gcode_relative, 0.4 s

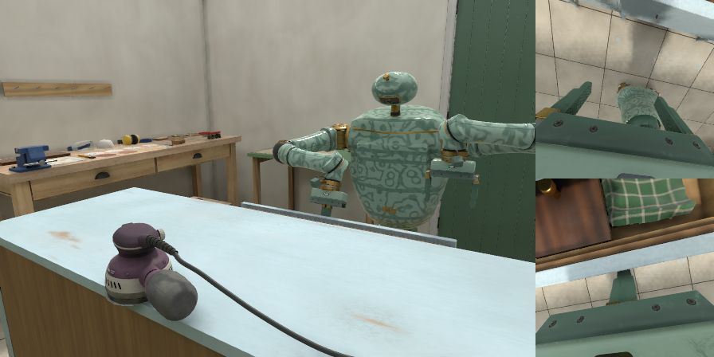R 601 -88 64, 37 0 -93, 1 -100 0, 0. L 466 258 171, 0 0 -100, 1 -100 0, 110. Base. Camera 1614 397 486, -80 -56 -22, -57 82 -2

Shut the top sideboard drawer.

T1 G91 G1 X81.3 Y1.6 Z-1.5 A0.1 B-8.7 C0.4 S0.1
